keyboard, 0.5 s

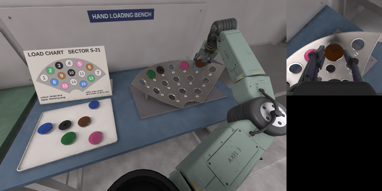R 356 305 641, 15 83 54, 88 14 -46, 56. Base. Head 0 42. Camera 1335, 0 67 74, 100 0 0

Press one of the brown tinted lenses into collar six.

> d3 f17 w12 x9
